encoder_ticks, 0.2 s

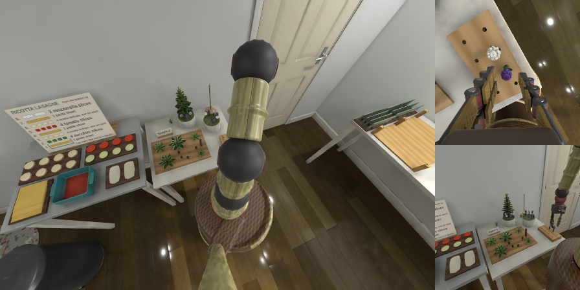R joints 67 7 41 108 0 24 -1, 200 -396 113, 0 0 -100, -91 -40 0, 36. Torso joints 243. Base. Camera 9 130 959, 27 -43 -86, -84 -54 0
2808,2132,2518,3272,2046,2316,2042,36,243,0,0,2048

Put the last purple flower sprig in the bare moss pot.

2807,2155,2530,3259,2045,2295,2044,28,243,0,0,2048
